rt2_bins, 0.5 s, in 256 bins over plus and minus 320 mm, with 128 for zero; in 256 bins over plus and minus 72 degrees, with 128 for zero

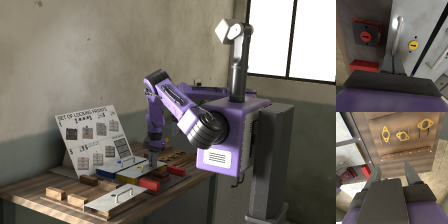R 451 -315 158, 0 0 -100, -4 -100 0, 66. L 453 -78 51, 1 0 -100, 100 -3 1, 8. Base. Camera -502 1572 667, 47 -86 -19, -87 -48 6

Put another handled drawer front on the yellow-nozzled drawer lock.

0 128 128 128 128 128 128 75 128 128 127 128 128 128 158 128 128 128
